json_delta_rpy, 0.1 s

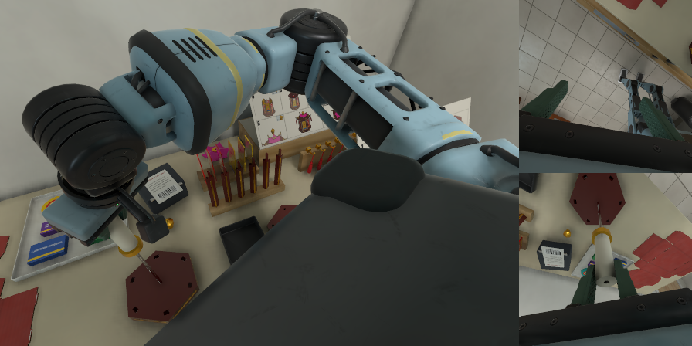R 432 -33 1071, 37 17 -91, -43 90 -1, 27. L 279 403 1147, 0 0 -100, 0 -100 0, 110. Base. Head -45 46. Camera 125 -57 1393, 49 -49 -72, -71 -71 0

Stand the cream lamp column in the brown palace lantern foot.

{"right": {"position": {"x": 0.1, "y": 0.0, "z": -2.1}, "grip": 0.23}}
